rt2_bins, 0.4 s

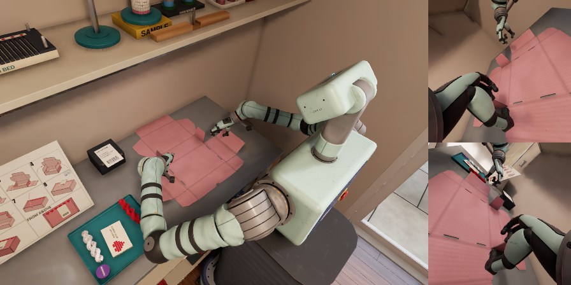R 496 -149 86, 11 17 -98, 48 85 20, 26, tips 14 13 90, 13 65 92, 5 37 62. L 495 151 86, 11 -17 -98, -50 84 -20, 25, tips 13 -13 90, 13 -65 91, 5 -37 63. Base. Camera -76 563 1017, 44 -52 -73, -69 -72 10

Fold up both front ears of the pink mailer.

0 62 107 103 126 131 128 173 128 128 128 128 128 128 128 128 128 62 148 103 131 130 129 176 128 128 128 128 128 128 128 128 128 128 128 128
